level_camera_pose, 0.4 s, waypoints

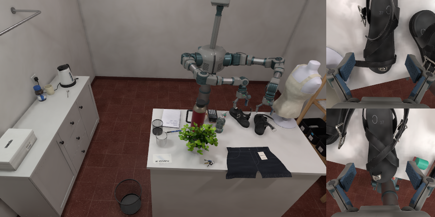R 657 1048 1268, 6 96 -28, -96 -2 -27, 96. L 820 1048 1187, -9 96 -27, -95 0 32, 96. Base. Camera 2128, 1 65 76, 100 -2 0
R664762567506596472404498473096 L705762547491596473405500532096 B500500500

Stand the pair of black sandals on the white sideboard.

R667783556510591461404499472096 L702783537486591462406500534096
